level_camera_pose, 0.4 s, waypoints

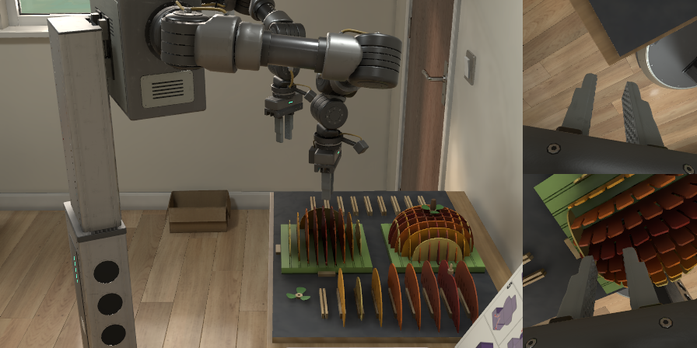R 151 733 1629, 0 100 0, -27 0 -96, 26. L 54 703 1951, 0 100 0, -69 0 -72, 26. Base. Camera 888, -1 39 92, 100 2 0
R538683657500600500473500404026 L513676738500600500431500428026 B500500500

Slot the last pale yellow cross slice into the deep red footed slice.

R542683633500600500434500425026
